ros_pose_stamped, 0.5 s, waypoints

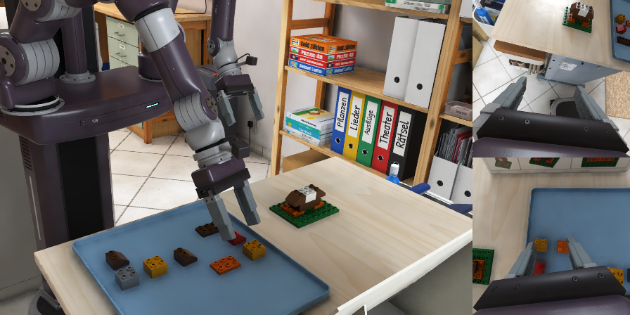R 574 -92 78, 52 -2 -85, -1 -100 1, 60. L 261 312 108, 60 -18 -78, -21 -97 6, 94. Base. Camera 1020 -665 537, -57 71 -41, 77 64 4
right_pose: {position: {x: 0.5740, y: -0.0917, z: 0.0783}, orientation: {x: 0.963, y: -0.002, z: 0.269, w: 0.008}}
right_gripper: {position: 0.0604}
left_pose: {position: {x: 0.2611, y: 0.3118, z: 0.1081}, orientation: {x: 0.939, y: -0.092, z: 0.325, w: 0.064}}
left_gripper: {position: 0.0940}
base: {forward: 0.0000, left: 0.0000, turn_left: 0.000}

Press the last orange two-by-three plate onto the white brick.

right_pose: {position: {x: 0.5731, y: -0.1265, z: 0.0540}, orientation: {x: 0.956, y: -0.114, z: 0.268, w: 0.042}}
left_pose: {position: {x: 0.2613, y: 0.3118, z: 0.1080}, orientation: {x: 0.939, y: -0.093, z: 0.326, w: 0.063}}
base: {forward: 0.0000, left: 0.0000, turn_left: 0.001}
